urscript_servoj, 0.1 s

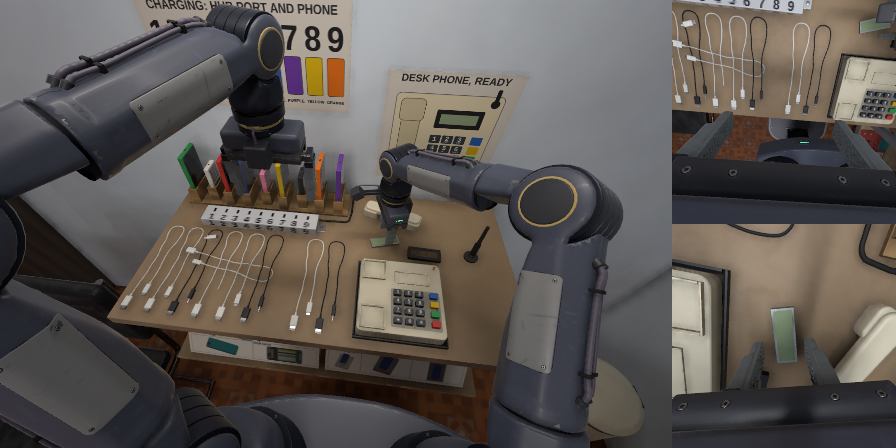R joints -8 54 17 71 -35 67 -69, 567 -64 907, 0 0 -100, 96 27 0, 44. L joints -27 13 -3 81 -18 94 24, 417 157 1167, 0 0 -100, 0 -100 0, 110. Torso joints 500. Base. Camera 51 10 1511, 66 8 -75, 12 -99 0
servoj([-0.1386, 0.9437, 0.2917, 1.2412, -0.6173, 1.1768, -1.2123]) # right
rq_move(153) # right
servoj([-0.4674, 0.2321, -0.0583, 1.4171, -0.3073, 1.6333, 0.4120]) # left
rq_move(0) # left
set_torso([0.500])
set_base([0.000, 0.000, 0.0000])

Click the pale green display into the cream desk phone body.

servoj([-0.1301, 0.9749, 0.2833, 1.2484, -0.6301, 1.1390, -1.2143]) # right
servoj([-0.4669, 0.2330, -0.0585, 1.4163, -0.3072, 1.6333, 0.4115]) # left
set_base([0.000, 0.000, 0.0004])
